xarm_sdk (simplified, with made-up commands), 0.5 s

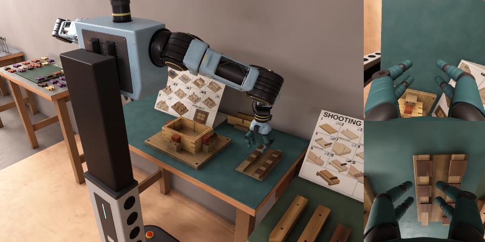R 430 -355 51, -1 0 -100, 1 -100 0, 44, tips 19 -30 131, 19 30 131, -19 31 131, -19 -30 131. L 317 339 152, 0 0 -100, 96 27 0, 44, tips 19 30 131, 19 -30 131, -19 -30 131, -19 30 131. Base. Camera -572 -808 781, 65 58 -49, 65 -76 -4
right.set_servo_cartesian([430.4, -354.6, 50.6, -179.7, 0.6, 0.6])
right.set_gripper_position(335)
right.move_thumb(18.6, -30.2, 131.2)
right.move_index(18.6, 30.0, 130.8)
right.move_middle(-18.6, 30.7, 131.5)
right.move_ring(-18.6, -30.4, 131.1)
left.set_servo_cartesian([316.8, 339.3, 151.6, 180.0, -0.3, 105.8])
left.set_gripper_position(338)
left.move_thumb(18.5, 30.2, 130.8)
left.move_index(18.6, -30.5, 130.9)
left.move_middle(-18.6, -30.2, 131.1)
left.move_ring(-18.6, 30.1, 131.0)
base.move(0.0, 0.0, 0.0)

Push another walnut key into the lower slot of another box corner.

right.set_servo_cartesian([430.2, -354.6, 46.7, -180.0, 0.3, 0.7])
right.move_thumb(18.6, -30.1, 131.2)
right.move_index(18.6, 29.7, 130.7)
right.move_middle(-18.6, 30.8, 131.3)
right.move_ring(-18.6, -31.0, 131.2)
left.set_servo_cartesian([316.7, 339.9, 151.1, 180.0, -0.2, 105.8])
left.set_gripper_position(337)
left.move_thumb(18.5, 30.0, 130.8)
left.move_index(18.6, -30.7, 130.8)
left.move_middle(-18.6, -29.7, 131.3)
left.move_ring(-18.6, 30.2, 131.0)
base.move(-0.1, 0.0, 0.0)
